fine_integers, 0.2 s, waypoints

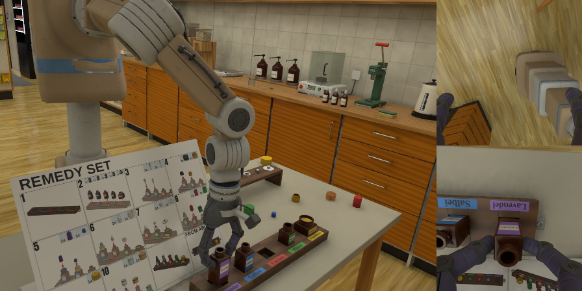R 172 -616 85, 1 0 -100, -96 -27 -1, 26, tips 0 -23 145, 0 20 145. L 344 322 418, 0 0 -100, 0 -100 0, 126, tips 0 75 146, 0 -74 147. Base. Camera -142 -1148 547, 45 83 -33, 89 -46 6
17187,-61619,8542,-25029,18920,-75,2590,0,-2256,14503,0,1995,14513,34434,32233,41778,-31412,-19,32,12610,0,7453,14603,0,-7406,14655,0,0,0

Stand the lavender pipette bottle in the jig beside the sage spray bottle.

17161,-61676,7479,-25030,18904,-101,1122,0,-536,13886,0,-503,13480,34450,32240,41769,-31420,-19,22,12610,0,7453,14603,0,-7406,14655,-17,-29,3
